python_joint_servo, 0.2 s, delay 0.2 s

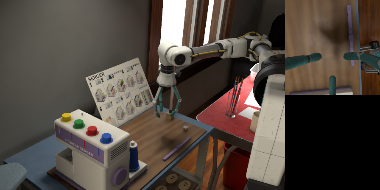R joints 77 78 -83 123 84 -86 -84, 452 -394 969, 0 1 -100, -63 77 1, 52, tips 0 -32 200, 28 16 200, -28 17 199. Torso joints 424. Base. Camera 67 786 1668, 35 -83 -44, -91 -41 4
arm.servo_j([1.336, 1.364, -1.447, 2.152, 1.466, -1.502, -1.470])
arm.gripper.move(0.052)
arm.move_thumb(0.000, -0.032, 0.200)
arm.move_index(0.028, 0.016, 0.200)
arm.move_middle(-0.028, 0.017, 0.199)
torso.move(0.424)
base.move(0.000, 0.000, 0.000)

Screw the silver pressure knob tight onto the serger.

arm.servo_j([1.216, 1.526, -1.497, 2.063, 1.413, -1.325, -1.959])
arm.gripper.move(0.053)
arm.move_thumb(0.000, -0.032, 0.199)
arm.move_middle(-0.028, 0.016, 0.199)
